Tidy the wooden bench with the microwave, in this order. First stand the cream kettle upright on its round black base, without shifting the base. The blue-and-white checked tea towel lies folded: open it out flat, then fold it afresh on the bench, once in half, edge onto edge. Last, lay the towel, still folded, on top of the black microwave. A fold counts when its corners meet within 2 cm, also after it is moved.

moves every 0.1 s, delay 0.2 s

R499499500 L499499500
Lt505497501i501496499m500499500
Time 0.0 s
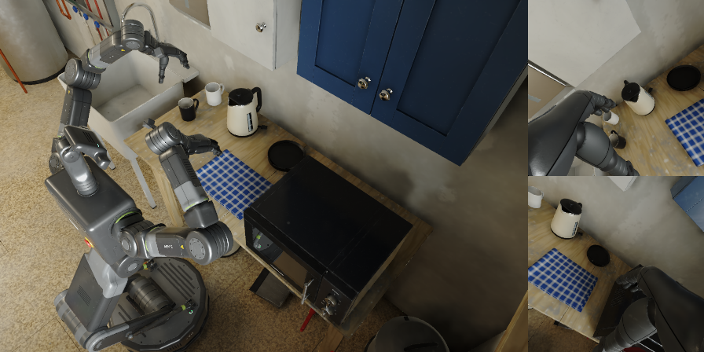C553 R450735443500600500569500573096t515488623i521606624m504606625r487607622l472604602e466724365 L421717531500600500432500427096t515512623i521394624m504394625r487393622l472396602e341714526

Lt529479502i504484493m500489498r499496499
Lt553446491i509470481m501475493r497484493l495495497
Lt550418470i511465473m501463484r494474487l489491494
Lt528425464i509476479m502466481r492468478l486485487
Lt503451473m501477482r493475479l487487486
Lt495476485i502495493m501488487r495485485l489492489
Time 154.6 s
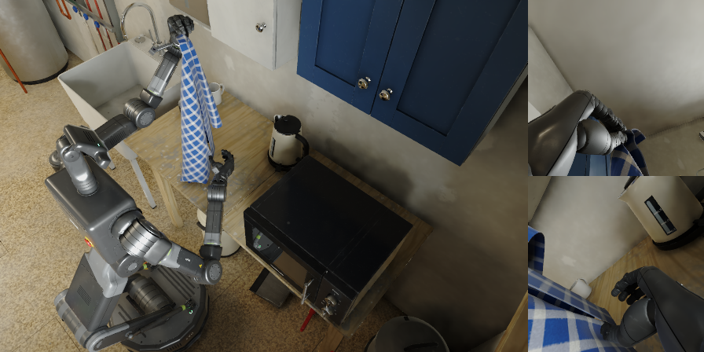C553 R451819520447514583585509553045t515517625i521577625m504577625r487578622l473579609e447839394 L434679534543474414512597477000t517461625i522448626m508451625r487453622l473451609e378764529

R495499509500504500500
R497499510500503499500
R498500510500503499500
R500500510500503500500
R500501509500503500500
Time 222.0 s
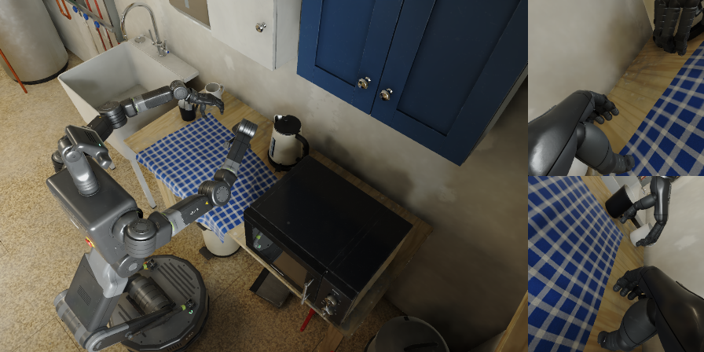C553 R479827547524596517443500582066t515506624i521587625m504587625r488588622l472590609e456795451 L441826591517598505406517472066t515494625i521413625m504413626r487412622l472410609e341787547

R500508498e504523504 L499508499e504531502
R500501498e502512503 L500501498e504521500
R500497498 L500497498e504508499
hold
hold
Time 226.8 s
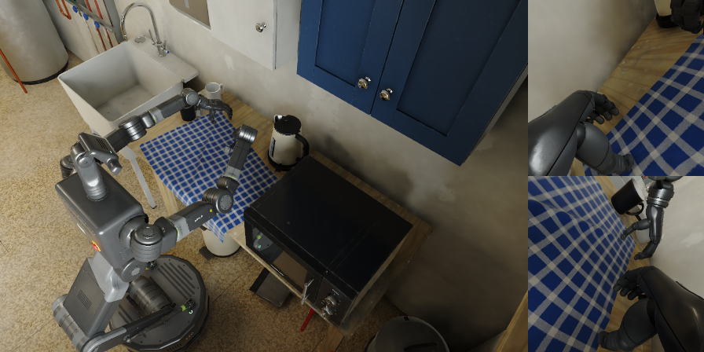C553 R479833547524596517444500583066t515506624i521587625m504587625r488588622l472590609e457808452 L449842599516599504406517471065t515493624i521413625m504413626r487412622l472410609e358801543

L492473482500506501500
L485477468500511502500e473499510
L479483455500516503500
L474486446500520504500
L473488440499522505500
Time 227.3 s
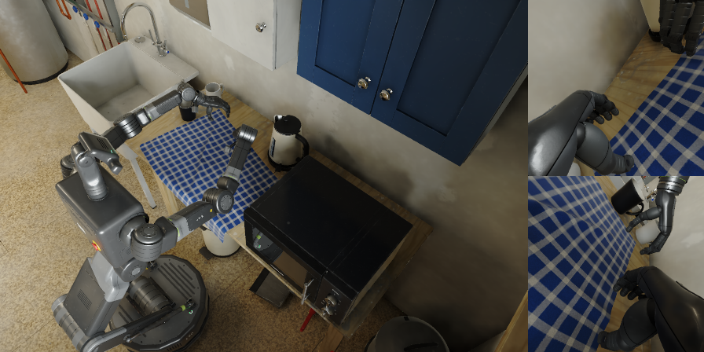C553 R479833547524596517444500583066t515506624i521587625m504587625r488588622l472590609e457808452 L445832591515599504403516482066t514493624i521413625m504413626r487412622l472410609e346800547

L473488440499522505500
L473489440499522505500
L473489441500522505500
L474494440500522504500e483501501
L476500440500522503500e485502500
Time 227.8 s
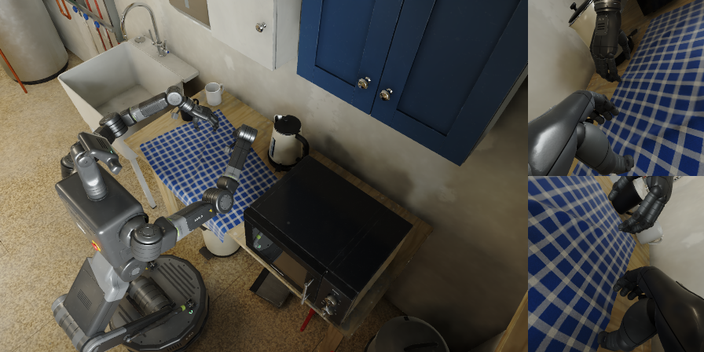C553 R479833547524596516443500583066t515506624i521587625m504587625r488588622l472590609e457808452 L433826564509600500402509515066t514493624i521413625m504413626r487412622l472410609e334803549

L477506438500522502500
L478509438501522502500
L478511438501523502500
L478511438501523501500
L478511439501522501500
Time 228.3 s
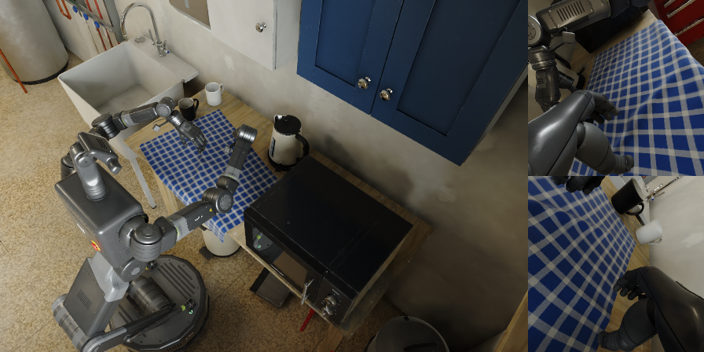C553 R479833547524596516443500583066t515506624i521587625m504587625r488588622l472590609e457807452 L420827534504600500414504551066t514493624i521413625m504413626r487412622l472410609e326805549

L479511440502522501500
L483509451501518501500
L488506464500513501500
L493503480500507501500
hold
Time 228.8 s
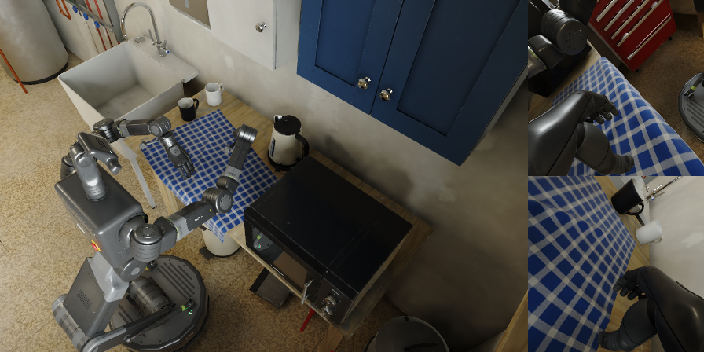C553 R479833547524596516444500583066t515506624i521587625m504587625r488588622l472590609e457807452 L409833504503600502440500580066t514493624i521413625m504413626r487412622l472410609e327811547

hold
hold
hold
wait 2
L501499500
hold
